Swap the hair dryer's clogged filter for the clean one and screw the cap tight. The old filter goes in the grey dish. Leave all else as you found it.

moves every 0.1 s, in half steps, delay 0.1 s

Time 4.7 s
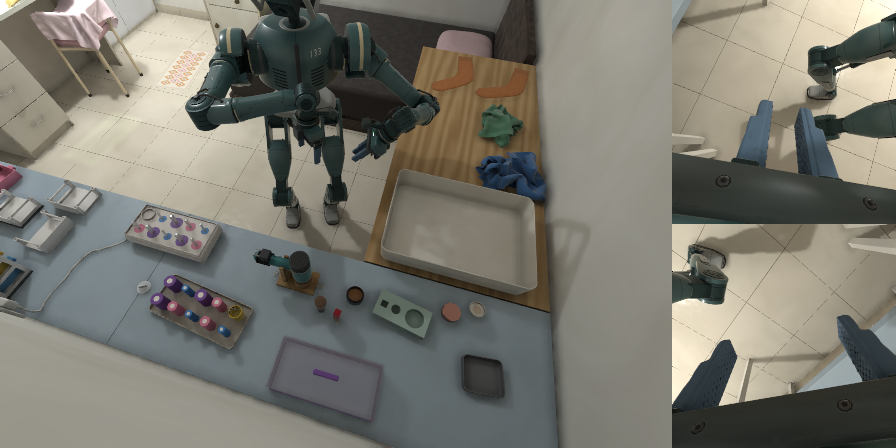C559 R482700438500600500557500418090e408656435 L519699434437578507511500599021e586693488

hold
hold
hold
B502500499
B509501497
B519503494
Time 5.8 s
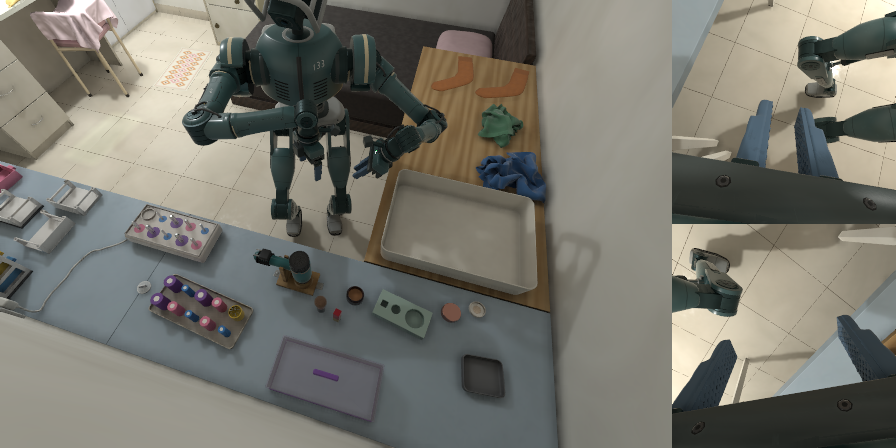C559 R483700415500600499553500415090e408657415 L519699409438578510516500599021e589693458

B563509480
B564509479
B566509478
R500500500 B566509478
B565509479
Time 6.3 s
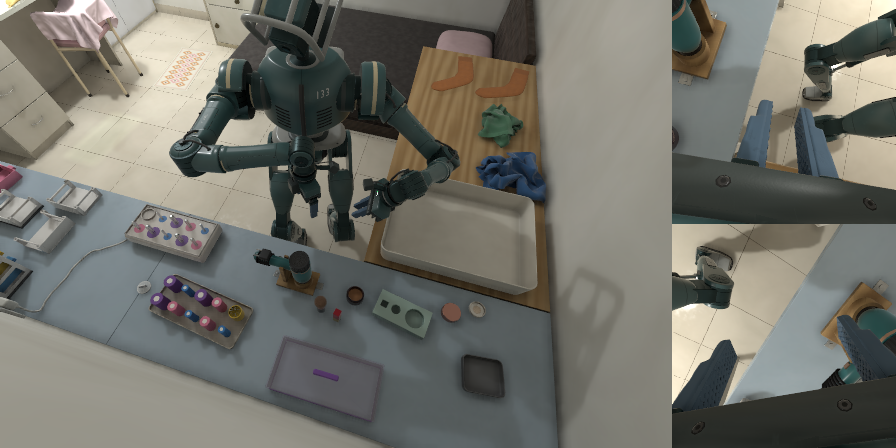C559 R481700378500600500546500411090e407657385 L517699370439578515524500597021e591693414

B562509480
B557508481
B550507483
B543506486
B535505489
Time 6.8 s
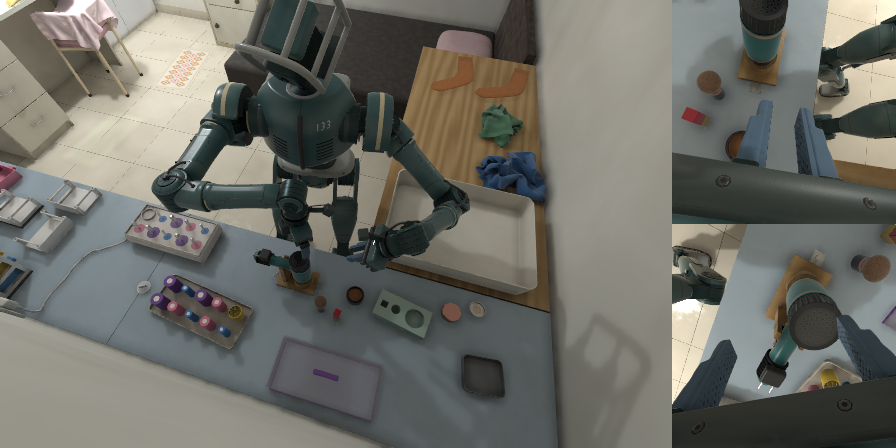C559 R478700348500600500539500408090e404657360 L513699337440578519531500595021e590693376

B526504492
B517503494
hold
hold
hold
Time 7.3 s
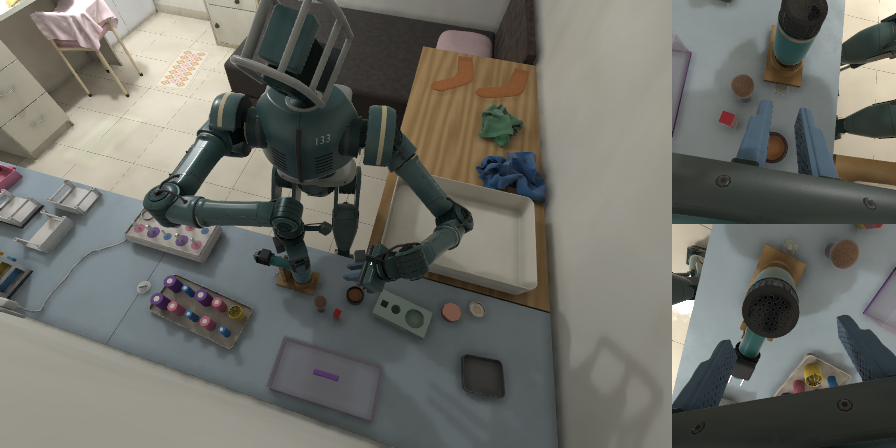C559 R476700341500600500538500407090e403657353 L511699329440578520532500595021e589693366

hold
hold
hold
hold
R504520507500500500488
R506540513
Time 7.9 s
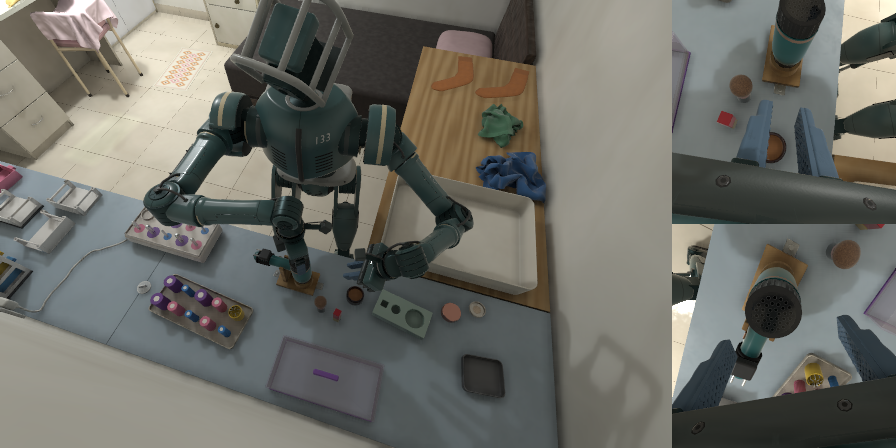C559 R477701341500600499538500407090e403657353 L511699329440578520532500595021e589693366

R507552514
R508556512
R504544507
R501528502
R498516501
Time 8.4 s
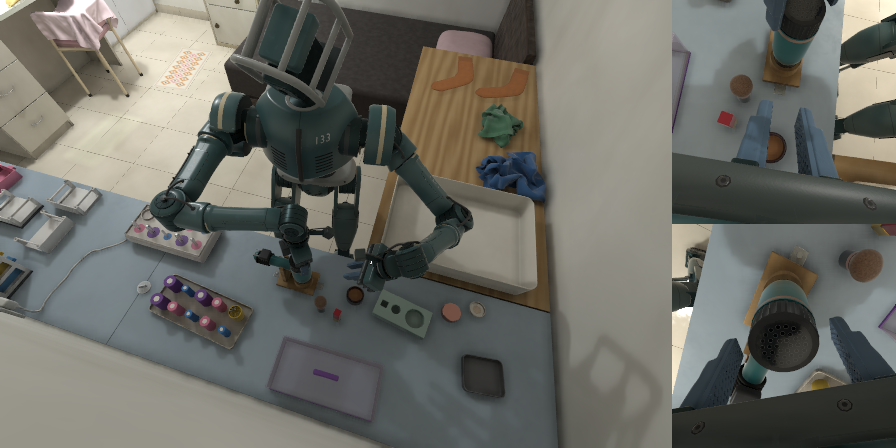C559 R478713344500600500538500407078e404664353 L511699329440578520532500595021e589693366

R500508500
R500504500
hold
hold
R499500498500500500460
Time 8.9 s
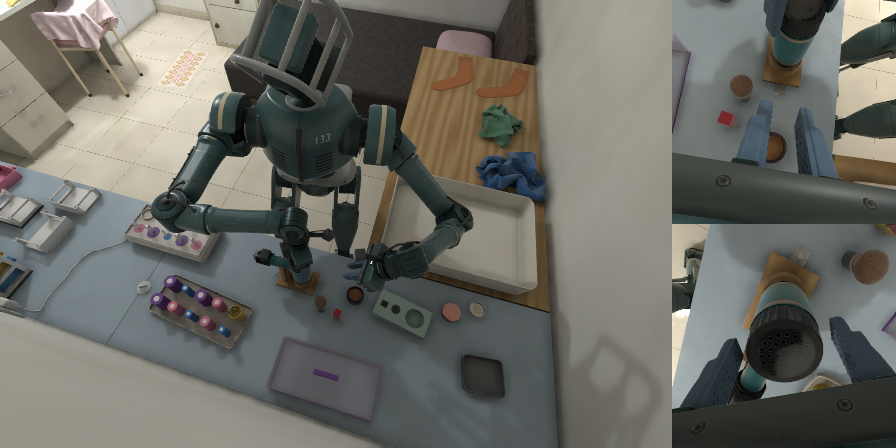C559 R478715344500600500538500407078e404664353 L511699329440578520532500595021e589693366

R499500498500500500460
R500500500500500500460
R500500500500500500460
R500500500500500500460
R500500500500500500490
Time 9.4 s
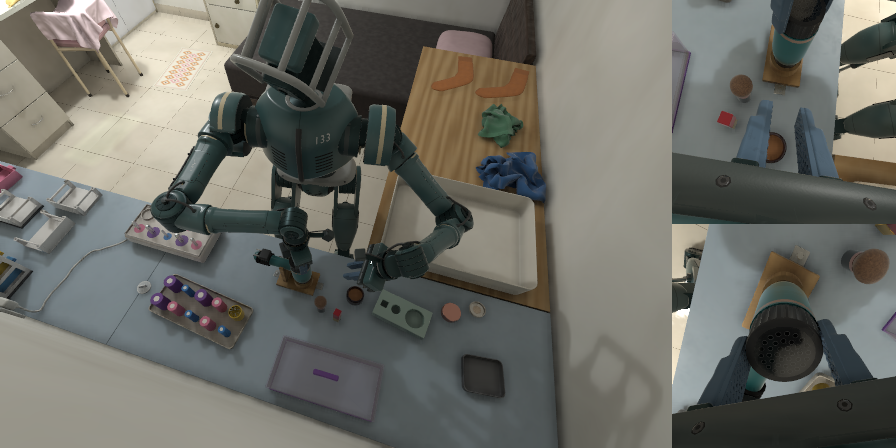C559 R478715344500600500538500407058e403664353 L511699329440578520532500595021e589693366

R500500500500500500490
R500500500500500500490
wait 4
R502500499500472500500
R500500500501442502500
R500498500501418502500
R499498498501400502500
R499498498502392503500
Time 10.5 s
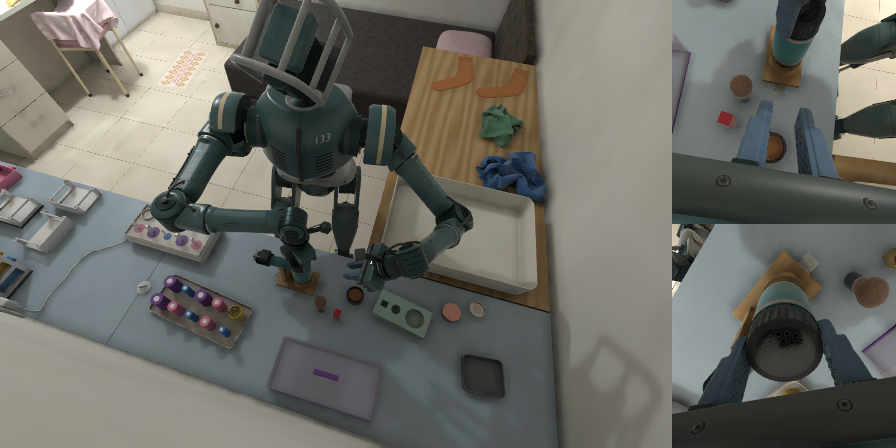C559 R478715344500600499582499443058e403664353 L511699329440578520532500595021e589693366

R500498500502392503500
R500498500502394503500
R498498501502394503500
R498498501501392504500
R497498499501392504500
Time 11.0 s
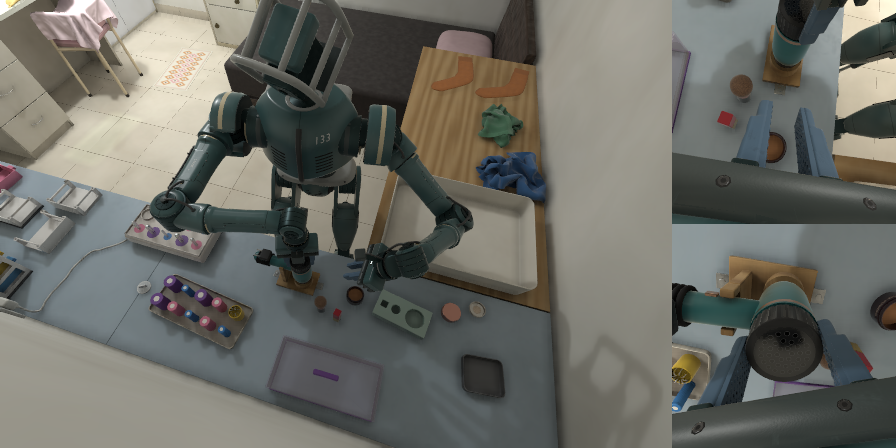C559 R478715344501600499595499530058e403664353 L511699329440578520532500595021e589693366

R499498498502394506500
R499498498502392506500
R497498499501392504500
R497500499501394504500
R499498498499394506500
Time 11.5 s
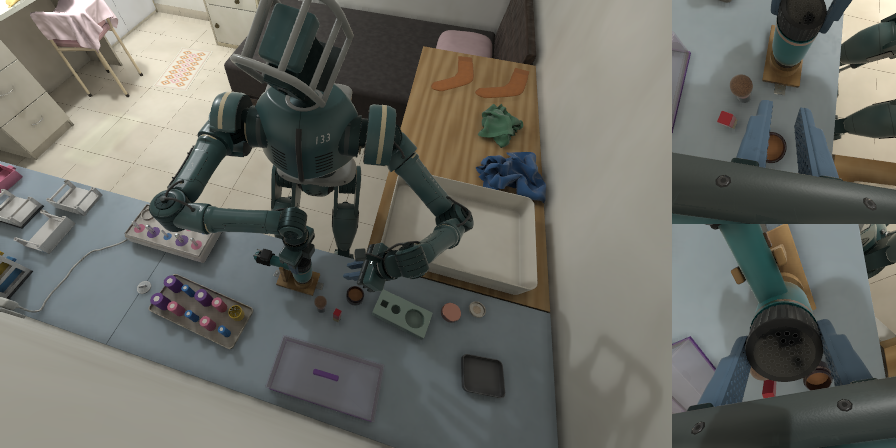C559 R478715344501600500524499597058e403663353 L511699329440578520532500595021e589693366

R499498498499394506500
R499498498499392503500
R499500498499394503500
R499498498499394503500
R500498500499392503500
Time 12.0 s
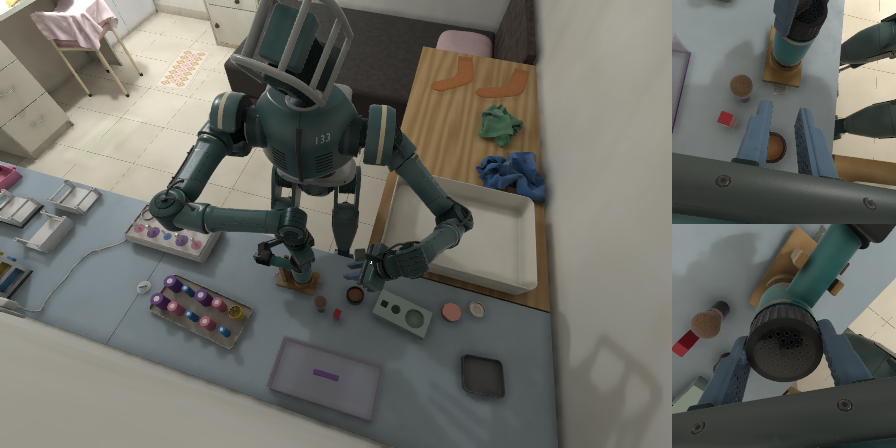C559 R478715344500600500431500572058e403663353 L511699329440578520532500595021e589693366

R500498500499392503500
R500498500499392503500
R499500498501392504500
R499500498502392503500
R499498498502394503500
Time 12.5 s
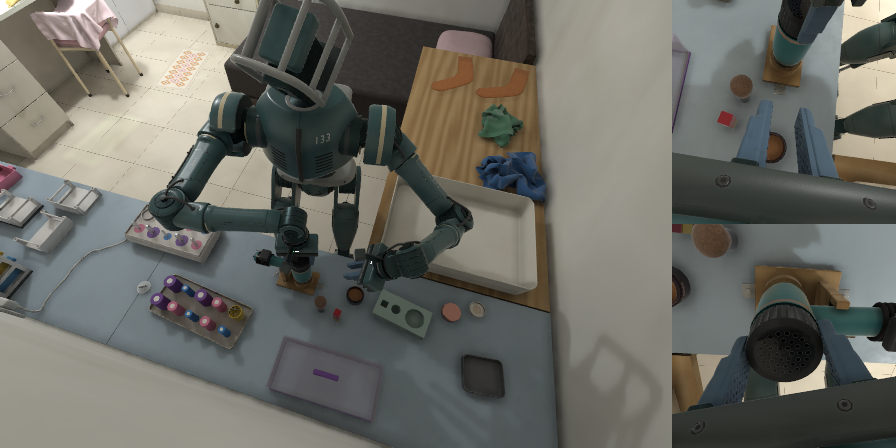C559 R478715344500600500402500479058e403662353 L511699329440578520532500595021e589693366

R500498500499394503500
R500498500499394503500
R500498500499400503511
R500498500499438503500
R498500501
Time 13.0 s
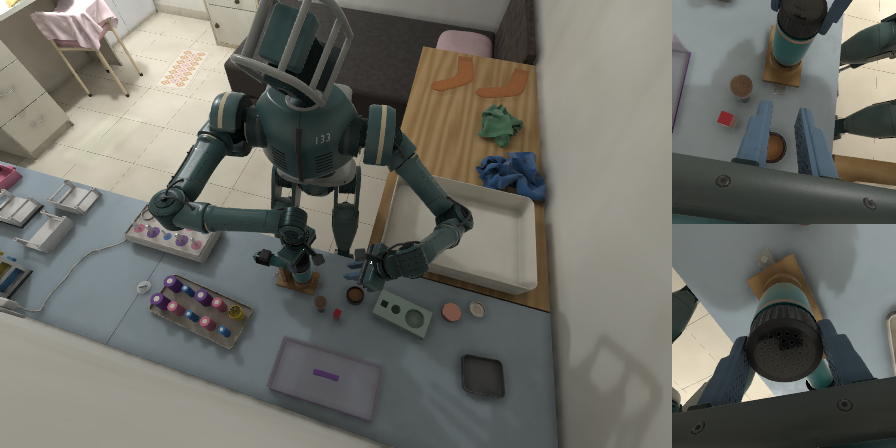C559 R478714344500600500460500409067e403662353 L511699329440578520532500595021e589693366

R500502500501496502500
R500500500500508500500
R500500500499546498500
R500500500499584498500
R500500500499602498500
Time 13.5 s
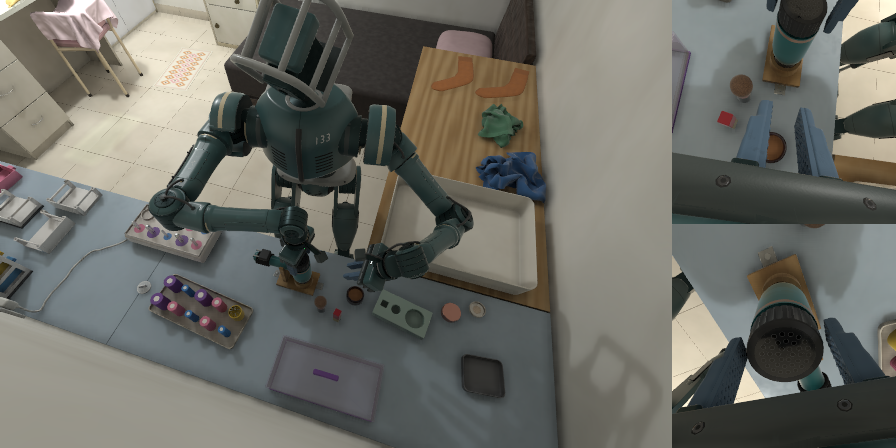C559 R478714344500600499436499423069e403662353 L511699329440578520532500595021e589693366

R500500500499606498500
R500500500499606498500
R500500500499606498500
R500500500499604498500
R500500500499606498500
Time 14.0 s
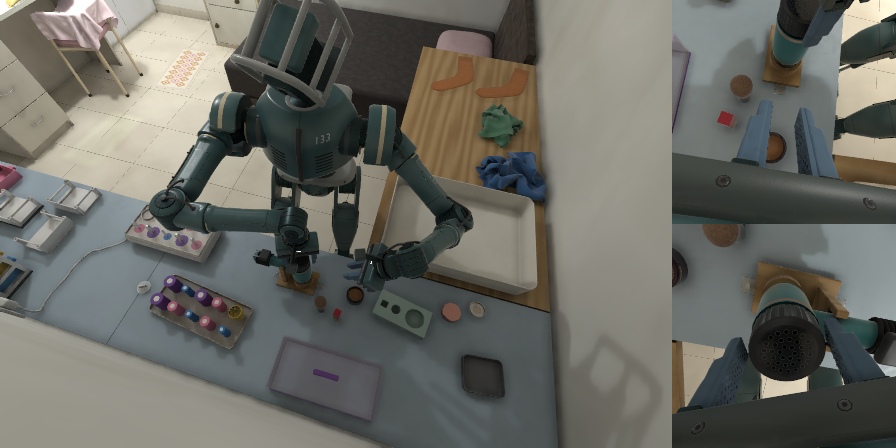C559 R478714344500600500400500504069e404662353 L511699329440578520532500595021e589693366

R500500500499606498500
R500500500499606498500
R500500500497608499500
R500500500497608499500
R498500501499606498500
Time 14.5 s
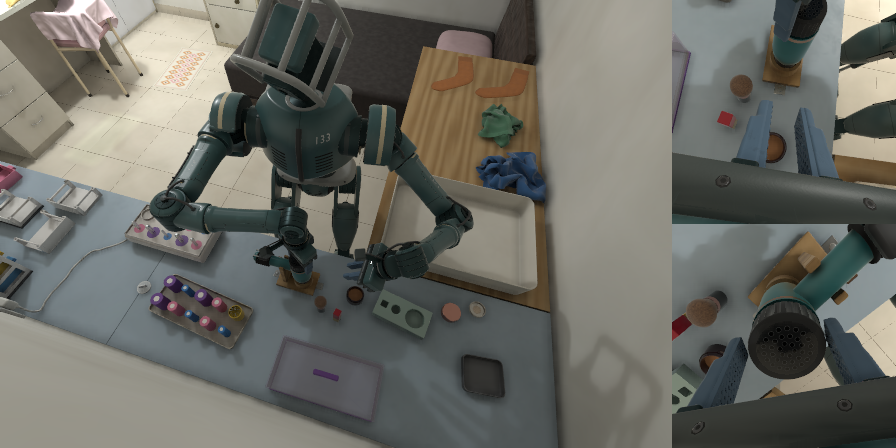C559 R478714343499600499459500591069e404663353 L511699329440578520532500595021e589693366

R498500501499606498500
R500500500499604498500
R500500500499606498500e500496500
R500500500499608498500
R500500500497606499500
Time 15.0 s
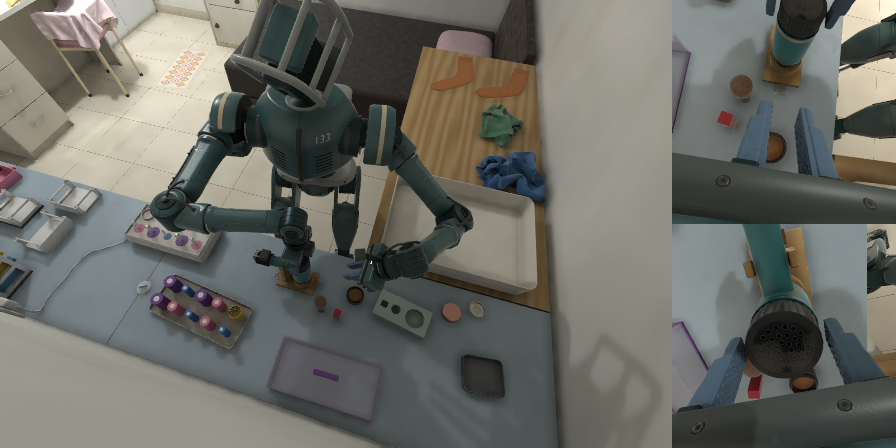C559 R478714344500600500547500589069e404663353 L511699329440578520532500595021e589693366

R500502500497604499500
R500500500499606498500
R500500500498604497500
R500500500497600499500
R500500500500562500500
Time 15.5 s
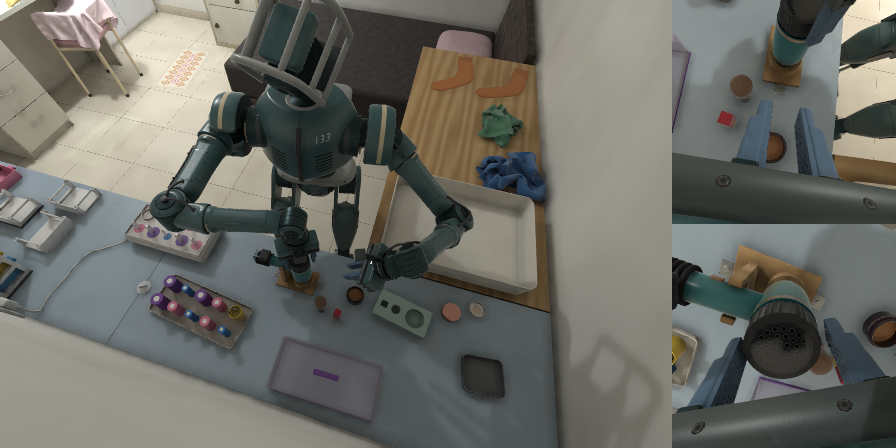C559 R478715344500600499600500510069e404663353 L511699329440578520532500595021e589693366

R500500500500522500500
hold
R500500500500500500460
R500500500500498500460
R500500500500498500460
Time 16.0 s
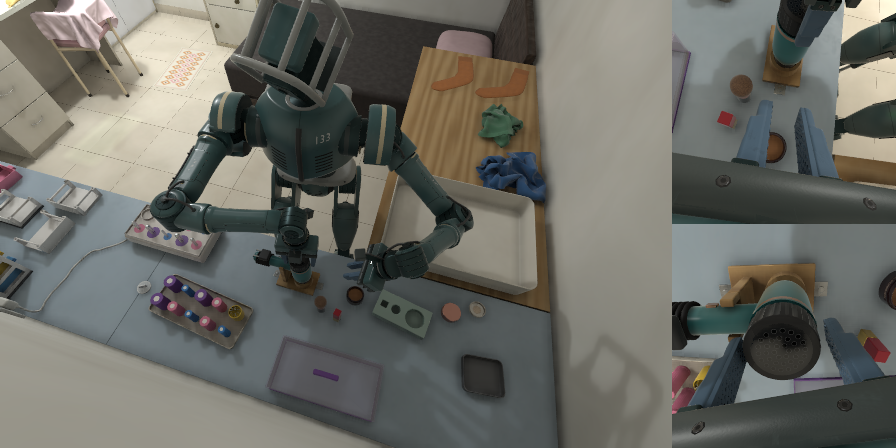C559 R478715344499600500600501491060e404664353 L511699329440578520532500595021e589693366

R500500500500500500490
R500500500500500500490
R500500500500500500490
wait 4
R502500499500456500500
R503500501501410502500
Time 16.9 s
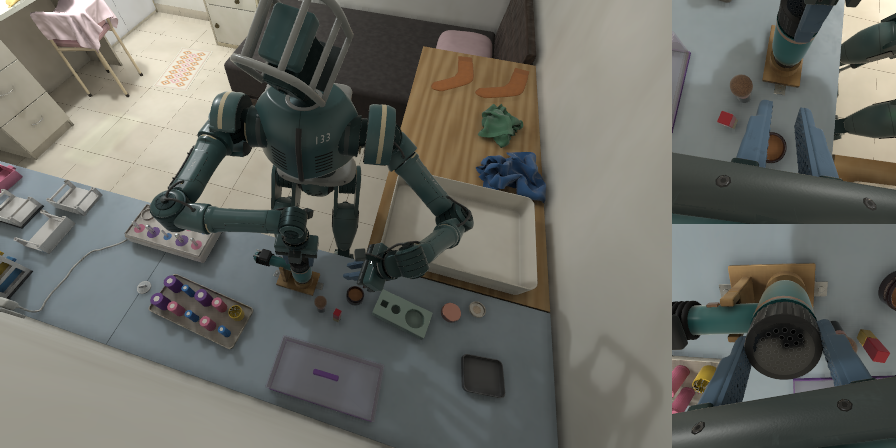C559 R478715344500600500600500496057e403664353 L511699329440578520532500595021e589693366

R503500501501396502500
R503500501501396502500
R503500501501392502500
R503500501502392503500
R501500502504394502500
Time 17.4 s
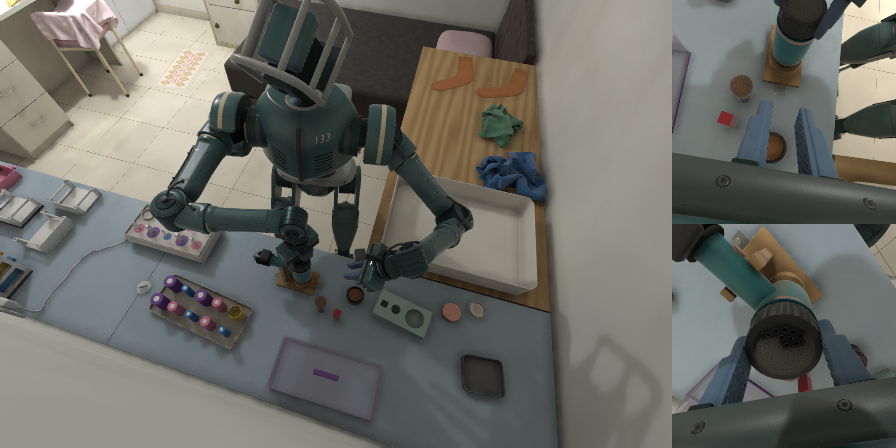C559 R479714344500600499558501581057e404663353 L511699329440578520532500595021e589693366

R499500503504394502500
R501500504502394503500
R501500504502394503500
R499500503502394503500
R498500504503396505500
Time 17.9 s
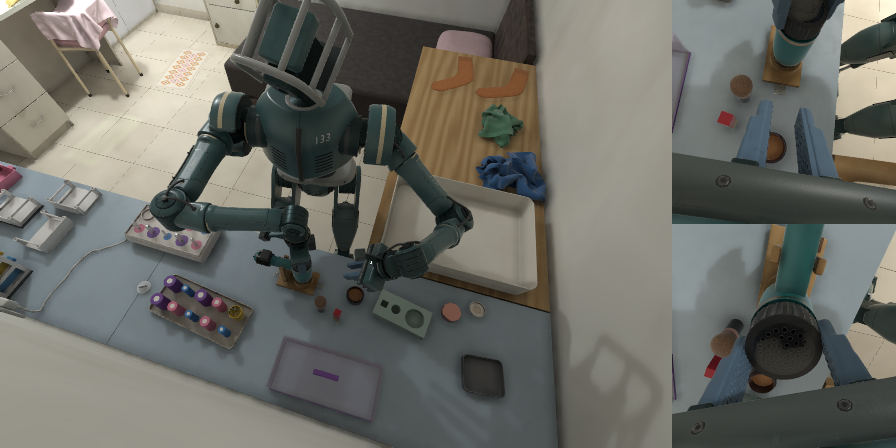C559 R479714344500600499463501593057e404662353 L511699329440578520532500595021e589693366

R498500504503394505500
R497500502503394505500
R497500502503394505500
R497500502503394505500
R496500501503394505500
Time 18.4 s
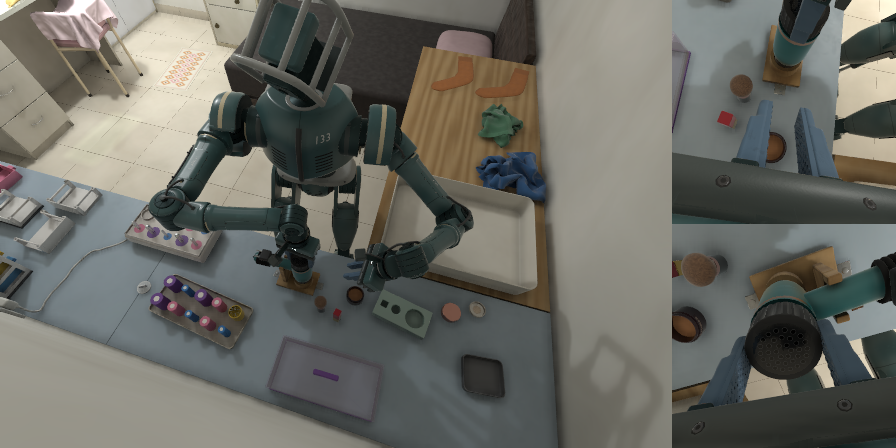C559 R479714345501600499402501518057e403662353 L511699329440578520532500595021e589693366

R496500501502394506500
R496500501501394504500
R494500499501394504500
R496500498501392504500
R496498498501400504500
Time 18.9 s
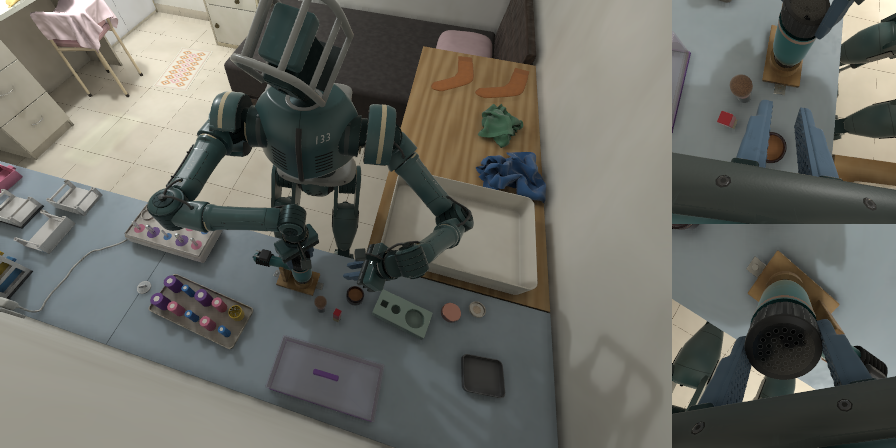C559 R478714345501600500432501426057e402662354 L511699329440578520532500595021e589693366

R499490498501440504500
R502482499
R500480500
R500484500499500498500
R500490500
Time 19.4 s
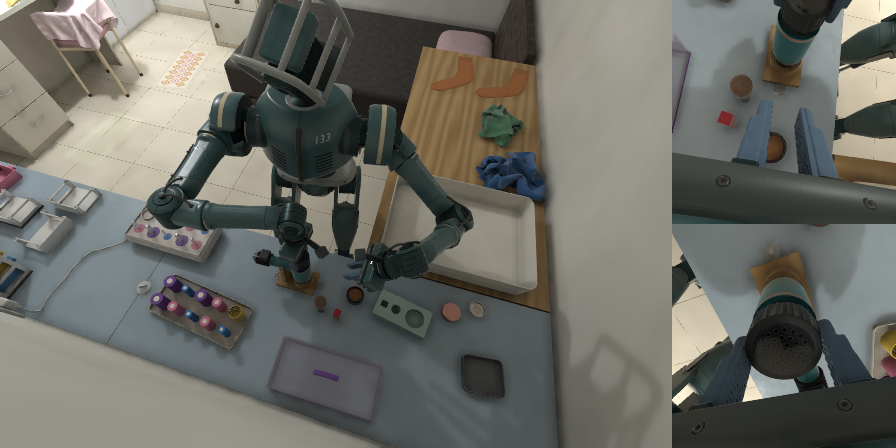C559 R477711344499600500463500407057e403660353 L511699329440578520532500595021e589693366

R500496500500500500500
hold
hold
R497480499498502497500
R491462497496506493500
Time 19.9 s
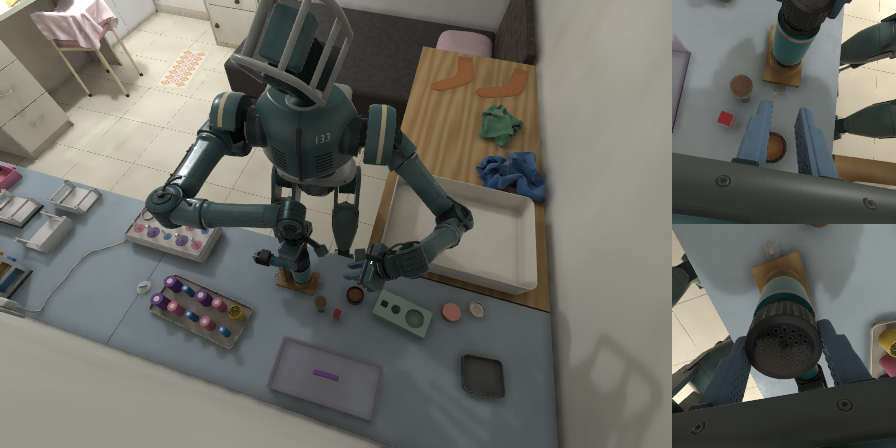C559 R477709344500600499463500407057e402659354 L511699329440578520532500595021e589693366

R475466498491512487500
R461480502488516482500
R453488505487518477500
R453492505486520475500 L497500502
R452492503488520474500 L479506511
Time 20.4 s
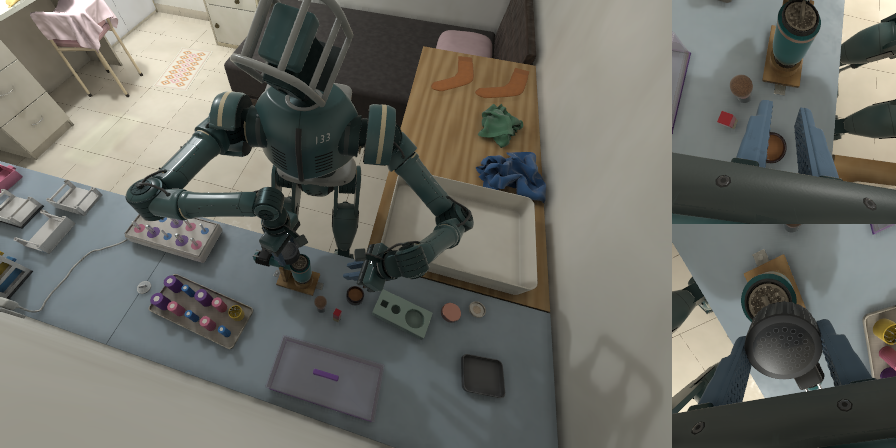C559 R468702345515598488451497413057e384659362 L511699329440578520532500595021e589693366

R452492503488518474500 L457512521
R451492506490518473500 L433516532
R451492506490520473500 L418518539
R451492506490518473500 L420518538
R453492505492516474500 L431516533
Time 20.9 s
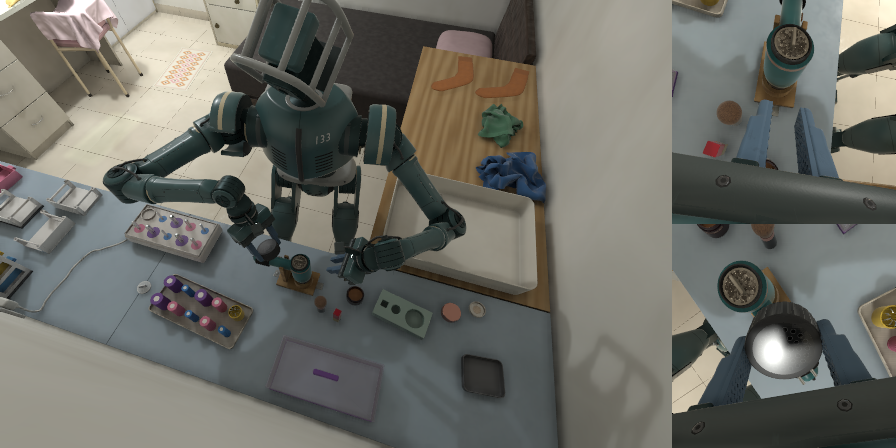C559 R455700346536589473435503424057e362665382 L495703337440578520532500595021e581698362

R459492503494514476500 L449512524
R463492503494512480500 L465508516
R473494503497508485500 L484504508
R484496501498506489500
R493500500
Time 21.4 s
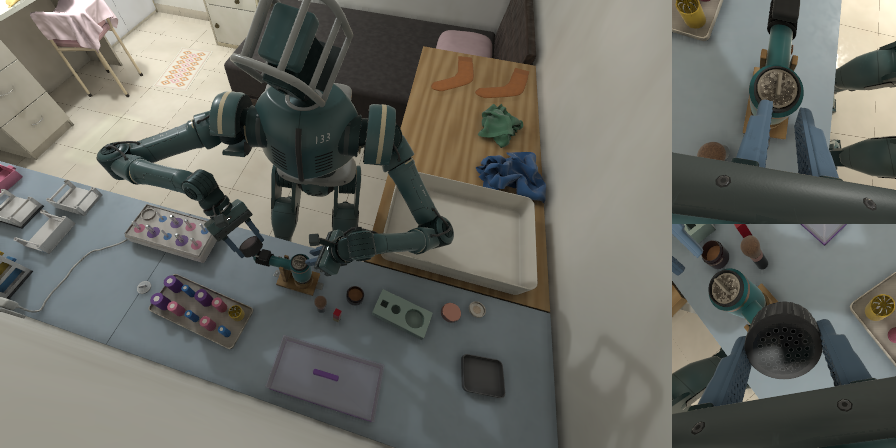C559 R445698347548580464428513431057e352667400 L485705341440578520532500595021e576700360

L500500500
R500500500500500500500
hold
L498502501
L484508501500496500500
L469516504500492500500
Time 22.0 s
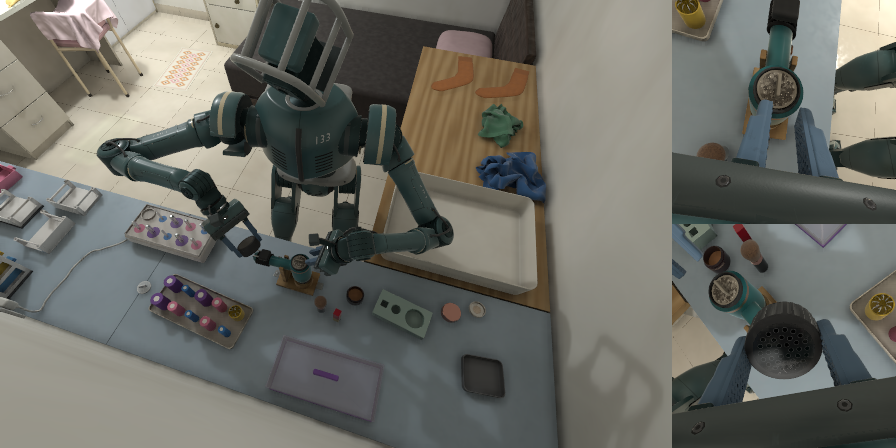C559 R445698347549579463428513432057e352667401 L482707342440577519530500595021e575701360

L460522505500492500500
L460524505500492500500
L469522504500494500500
L483518504500496500500
L494512502
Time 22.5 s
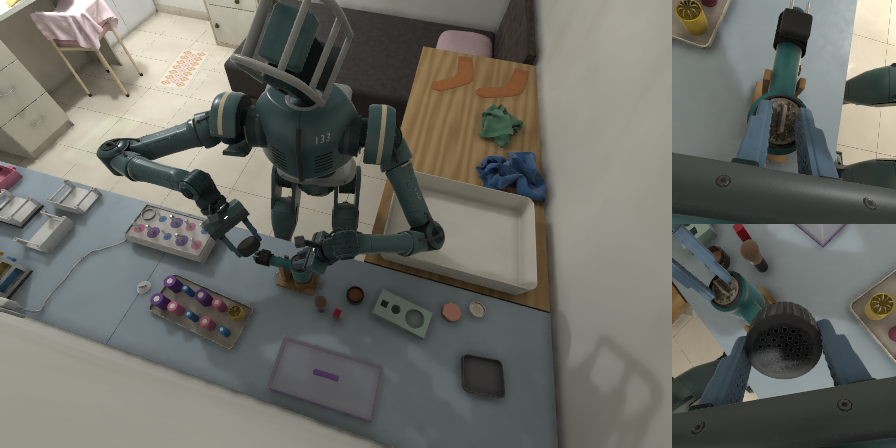C559 R445698347549579463428513432057e352667400 L475712343439578516525500597021e570704359

L498506501
hold
hold
L500502500499500498478
hold
hold
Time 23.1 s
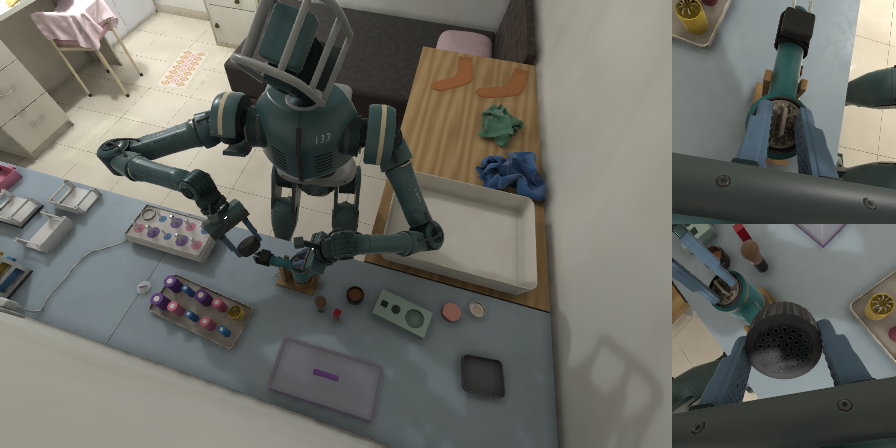C559 R445698347549579463428513432057e352667400 L474713343439578515525501597016e570704359

hold
hold
hold
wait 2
L500482500
L503466498502500499500
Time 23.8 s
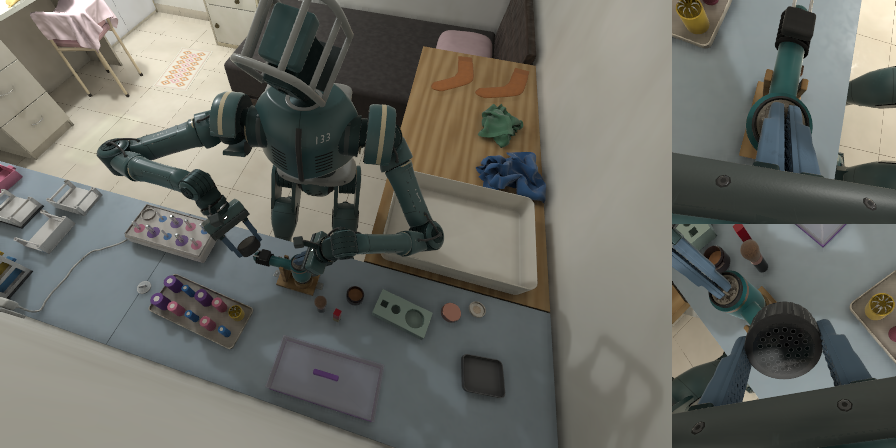C559 R445698347549579463428513432057e352667400 L475713343439578515525500597002e570704359

L525464486502490496500
L550474474503480491500
L570494464504474488500
L580514457505468485500
L583522455505466485500e551490531
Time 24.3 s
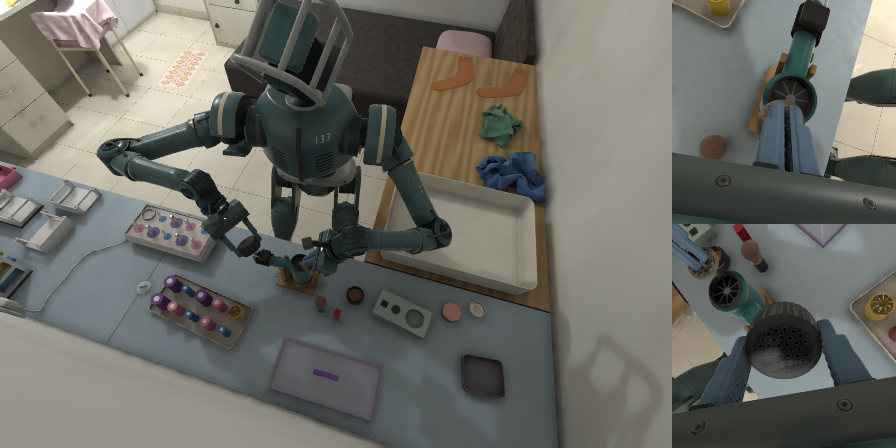C559 R445698347549579463428513432057e352667400 L487707336443582508509496600002e579698360

L585522454503466486500
L585522454503464486500
L585522454503464486500
L586522456502464489500
L586520456501464490500
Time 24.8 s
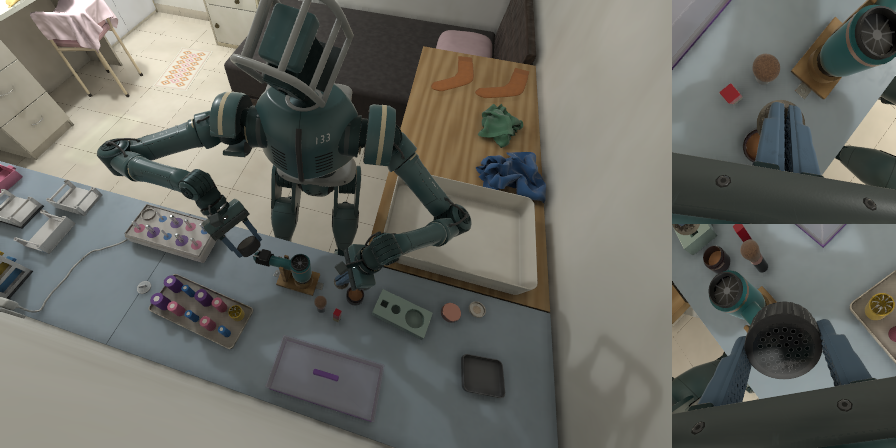C559 R445698347549579463428513432057e352667400 L510713324454588493475494597002e592694370

L586520456499464491500
L586522453499464491500
L585522454499464491500
L583520455497464492500
L586518456497462495500
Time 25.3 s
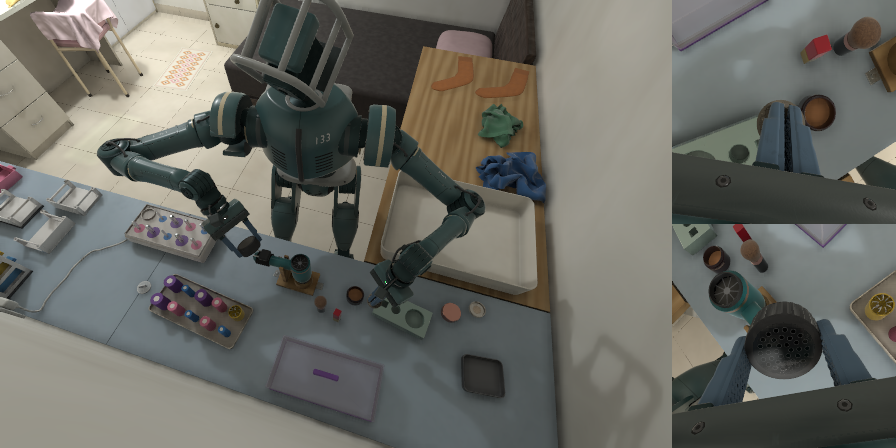C559 R445698347549579463428513432057e352667400 L534719311466592479443497582002e600689378

L586520456495462496500
L586520456495462496500
L586518456495464496500
L586518456493464497500
L586520456492462498500
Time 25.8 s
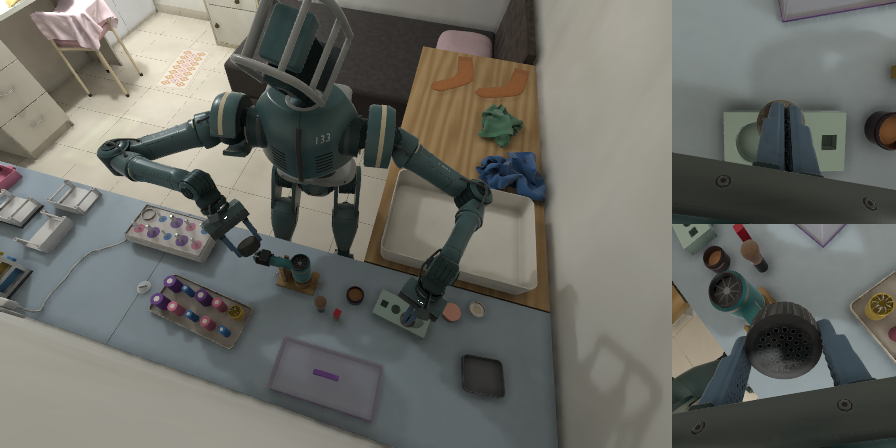C559 R445698347549579463428513432057e352667400 L557724299479591465418502557002e604686384

L584520457490464499500
L586518456490464499500
L586518456490464499500
L586518456488464500500
L586518456487464502500
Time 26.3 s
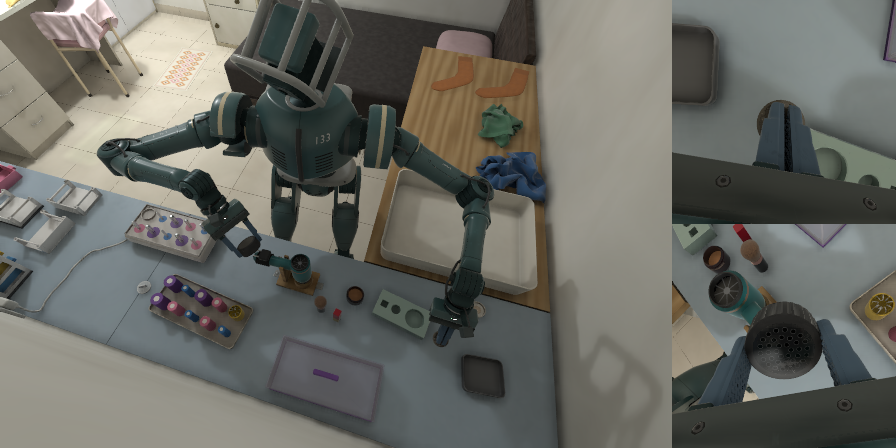C559 R445698347549579463428513432057e352667400 L581729286493588452403506525002e605686385

L584518457488464503500
L584518457486466504500
L585516454483466504500
L576516460486470504500
L562518467488474503500
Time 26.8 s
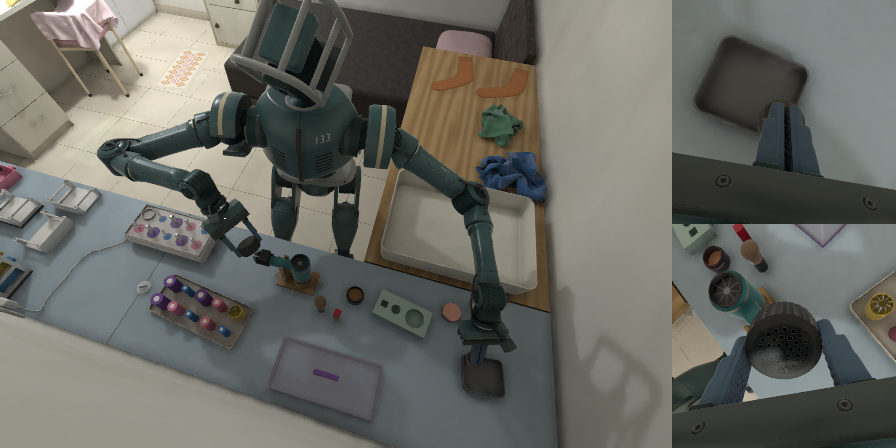C559 R445698347549579463428513432057e352667400 L605734274507581442400502492002e601690381

L539522479491484501500
L519526490496492501500
L507516496
hold
L500500500
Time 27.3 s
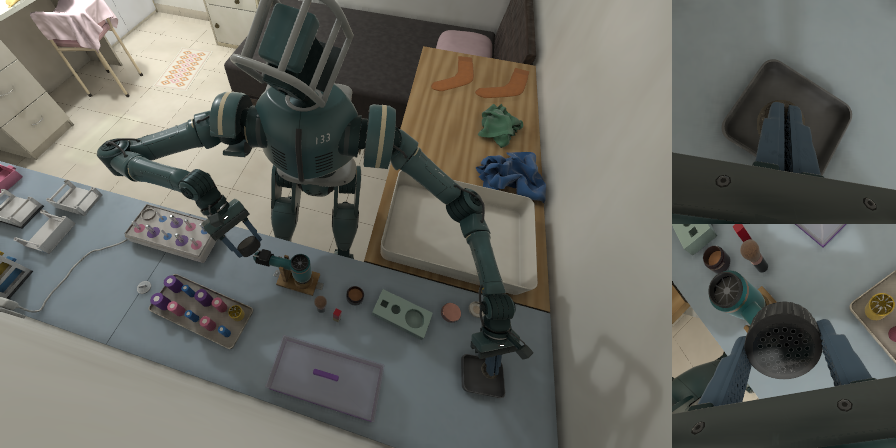C559 R445698347549579463428513432057e352667400 L612739270512578438402500481002e599693379

hold
L497502499
L490508492
L484518487
L487528487
L493534493
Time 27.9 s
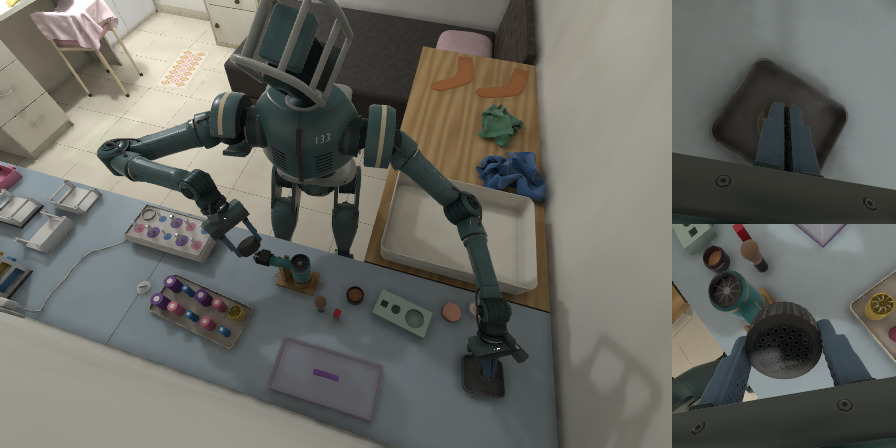C559 R445698347549579463428513432057e352667400 L610743268512578439402500481002e597695377

L498528497
L500522500
L500512500
L500506500498500501519
hold
